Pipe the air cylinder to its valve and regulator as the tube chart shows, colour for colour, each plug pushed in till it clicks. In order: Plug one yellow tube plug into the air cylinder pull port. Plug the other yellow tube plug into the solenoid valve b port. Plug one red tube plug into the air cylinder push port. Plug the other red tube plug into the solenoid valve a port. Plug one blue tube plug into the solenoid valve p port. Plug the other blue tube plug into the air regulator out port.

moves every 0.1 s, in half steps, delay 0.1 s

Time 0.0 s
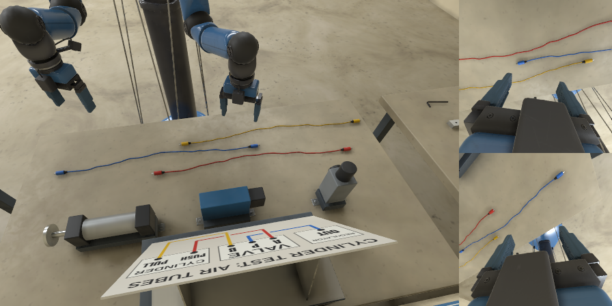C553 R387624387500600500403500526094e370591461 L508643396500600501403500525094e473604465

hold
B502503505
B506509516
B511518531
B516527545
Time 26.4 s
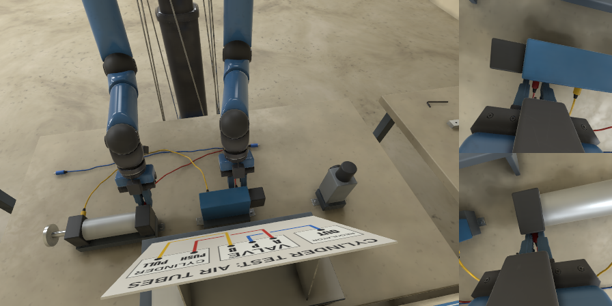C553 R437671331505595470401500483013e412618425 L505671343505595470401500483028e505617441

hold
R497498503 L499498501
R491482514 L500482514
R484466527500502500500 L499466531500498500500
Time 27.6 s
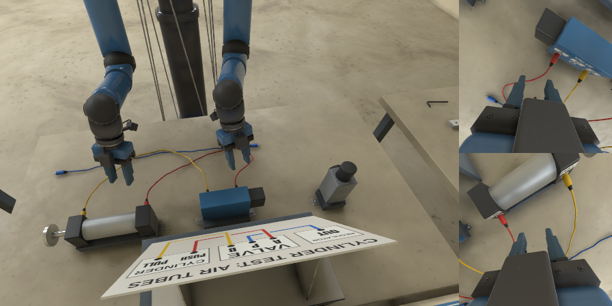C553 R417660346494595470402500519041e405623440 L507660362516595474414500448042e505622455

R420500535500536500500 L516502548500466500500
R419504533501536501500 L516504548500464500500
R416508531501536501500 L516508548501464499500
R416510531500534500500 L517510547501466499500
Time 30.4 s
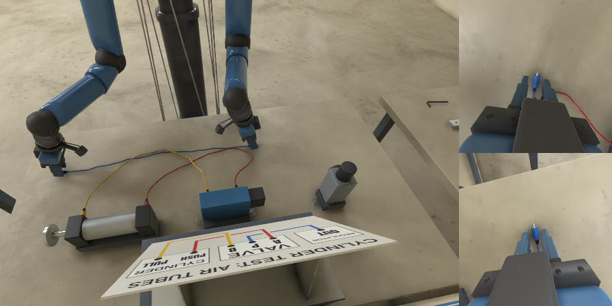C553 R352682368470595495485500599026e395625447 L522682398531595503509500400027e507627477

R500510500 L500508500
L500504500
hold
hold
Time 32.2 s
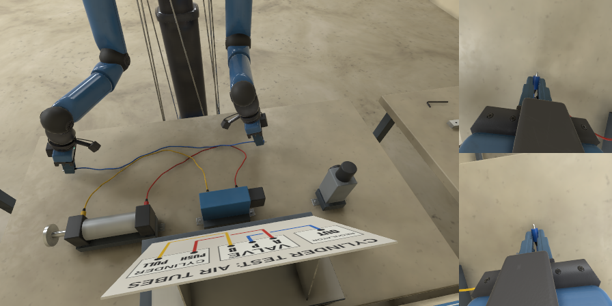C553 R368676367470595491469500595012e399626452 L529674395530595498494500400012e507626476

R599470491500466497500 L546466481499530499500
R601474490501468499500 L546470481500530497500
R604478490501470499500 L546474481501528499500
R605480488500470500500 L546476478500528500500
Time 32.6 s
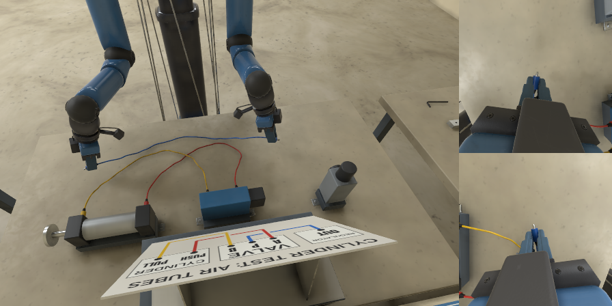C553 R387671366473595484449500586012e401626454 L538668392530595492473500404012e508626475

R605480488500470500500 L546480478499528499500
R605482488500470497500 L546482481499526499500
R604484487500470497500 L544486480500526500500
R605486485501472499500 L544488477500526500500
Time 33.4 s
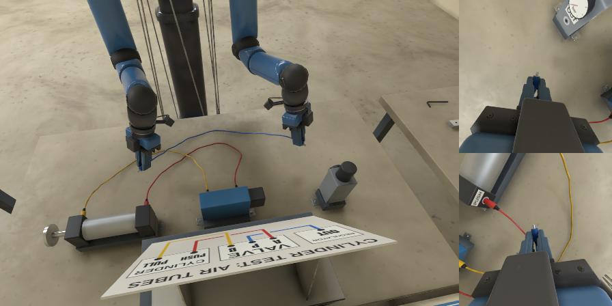C553 R434664361482595474417500556012e410625446 L558661382523595481437500423012e514625465

R606496484500470500500 L540500475500528500500
R604498484500468500500 L539502474500530500500
R605500483500466497500 L539506471499530499500
R604504481500464497500 L536508468499532499500
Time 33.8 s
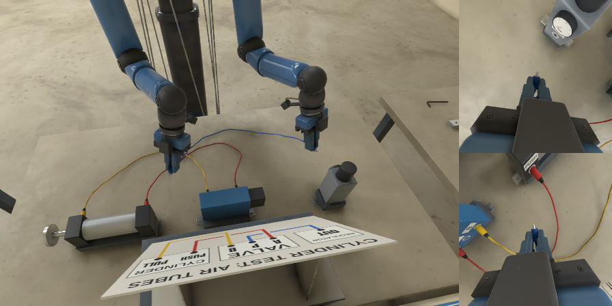C553 R457663357488595471406499535012e419621438 L567661377518595476421500439012e519623460

R598508481500464500500 L530512471500532500500
R590510481500464500500 L525516471500532500500
R580514479500464497500 L521518469500534500500
R568518479500466497500 L515520472500534500500
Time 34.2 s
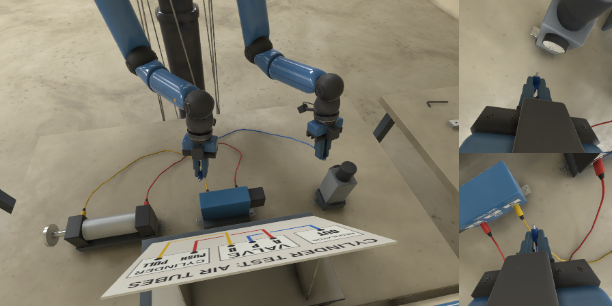C553 R479665353496595469400499508012e429616431 L574664370512595472408500460012e525620454

R549518481499470499500 L508520476499528499500
R533518485499476499500 L500518480499520499500
R520516489500486500500 L496516484500512500500
R513514490 L495514489
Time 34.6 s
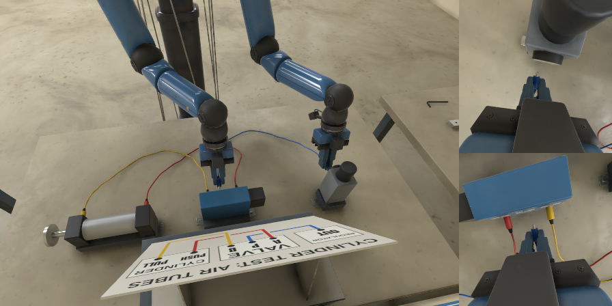C553 R491669349504595469401500485012e435611426 L577669364506595470402500481012e529617449

R509508495 L496508493
L499502499
hold
hold
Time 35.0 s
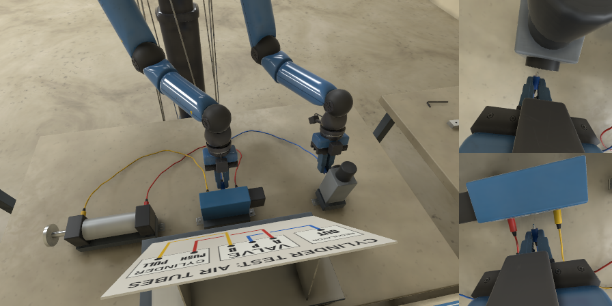C553 R493671348505595470401499483012e437610424 L576671362505595470401500483012e529617448

R497498489 L503498489
R496498479500500497500 L505498479
R499498479 L505498479
R500500483 L503498483
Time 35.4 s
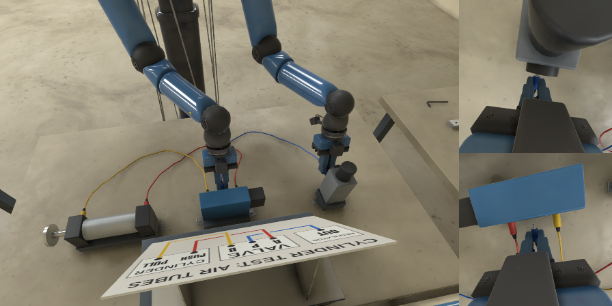C553 R493671346505595470401500483012e437609423 L576671360505595470401500483012e531615446

R500498486 L502500484
R500498486 L502498484
R502498482499500501500 L502498484
R503498477 L505498479
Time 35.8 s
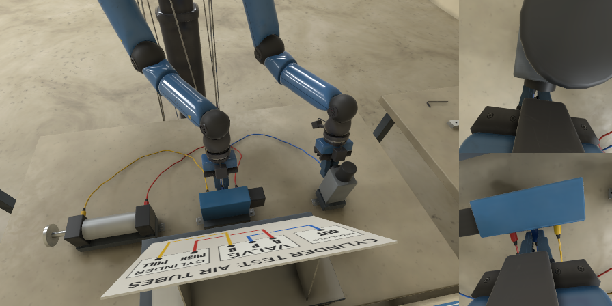C553 R493671342506595470401501483012e438607420 L577671357505595470401499483012e532613442

R503498472 L505498473
R504500469 L506498472
R505500473
R503498483 L505498485
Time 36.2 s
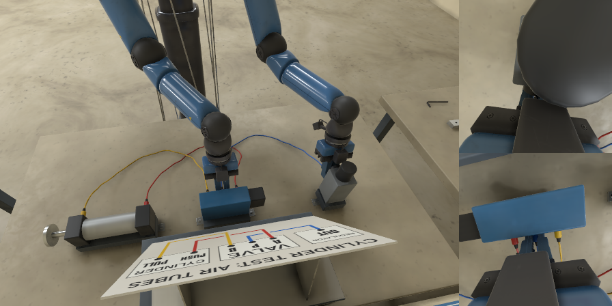C553 R494671341505596471401500483012e440603417 L577671355504596471401499483012e533611439

R502498487 L503498492
R500498494 L501498499
R499498499 L500498503
R499498501 L498498504
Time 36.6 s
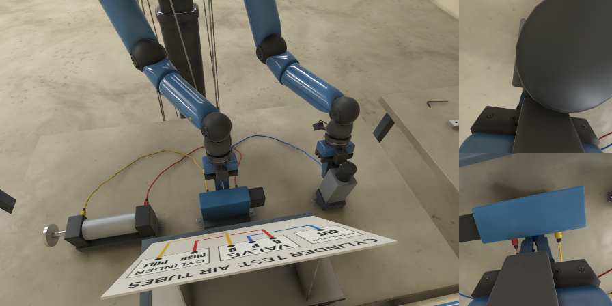C553 R494671341505596471401500483012e439604418 L578671355505595471401499483012e533612440

R499498501 L498498504
hold
hold
R497498500500500500515 L498498504500500500516
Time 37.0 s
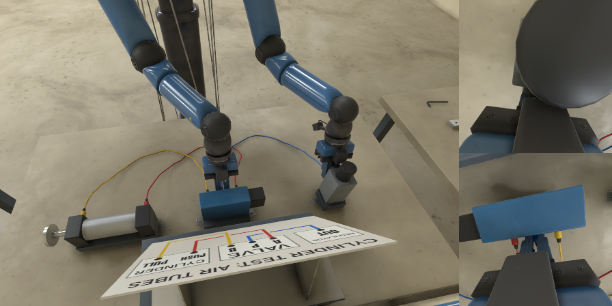C553 R494671341505595470401500483012e439605419 L578671355505595469401500483012e532613441

hold
hold
R497498503
hold
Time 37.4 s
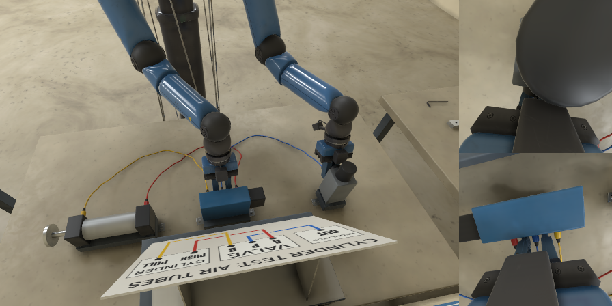C553 R493671340505595470401500483027e439605419 L577671355505595469401500483016e532613442

hold
R500490506 L500488506
R498472513 L498472513
R497454525496500498540 L495454527497500500540
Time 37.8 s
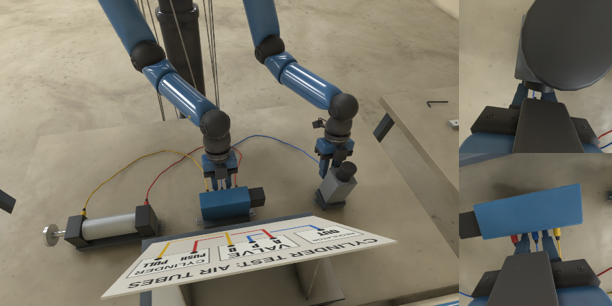C553 R493669342505595470401500483027e438606420 L577669357505595469401500483028e532613442

R495440541487500498540 L492440541490500498540
R489436555483500497540 L490436554483500497540
R487440562482500498540 L489440563480500497537
R489450561483500500540 L489450561483500497500
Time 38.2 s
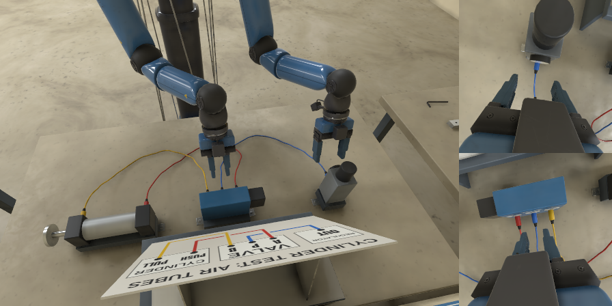C553 R492656351507592461401501483038e433614429 L576656366507592461401500483078e528619452

R492464552487502498540 L492464552487500498500
R493478537490502498534 L493478537490500498500
R495488524493500498500 L497486525493500498500
R498494516 L497492514
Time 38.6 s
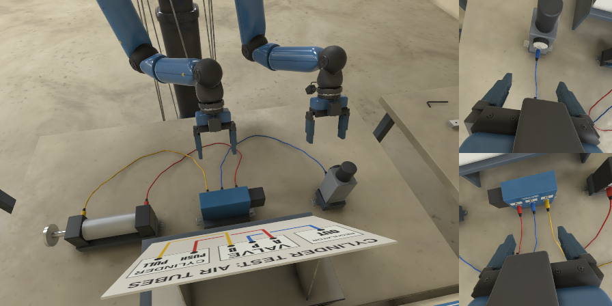C553 R490649362508587452401500483094e428619440 L574649377508587452401500483094e522623463

R498496507 L498498507
hold
hold
hold
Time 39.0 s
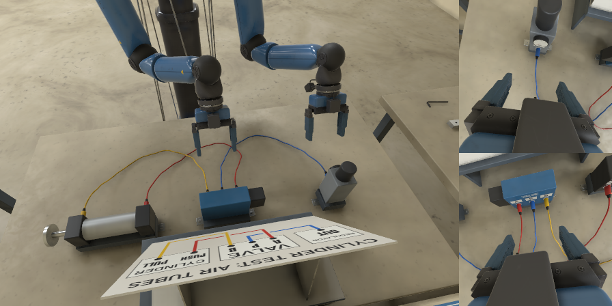C553 R489648363509587452401501483094e426620441 L573649378509587452401500483094e521624465

hold
hold
hold
hold
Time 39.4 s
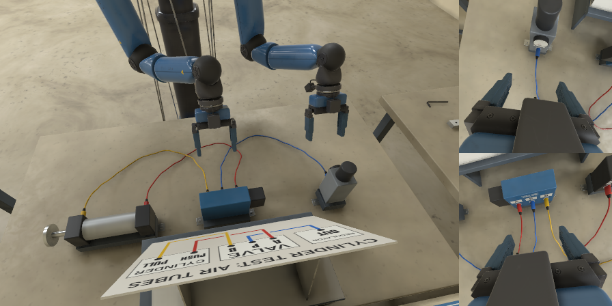C553 R489648363509587452401500483094e426620441 L574649378508587452401500483094e521624465

hold
hold
hold
hold
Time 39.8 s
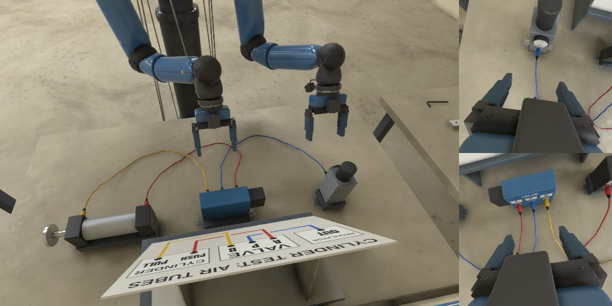C553 R489648363509587452401500483094e426620441 L574649378508587452401500483094e521624465

done
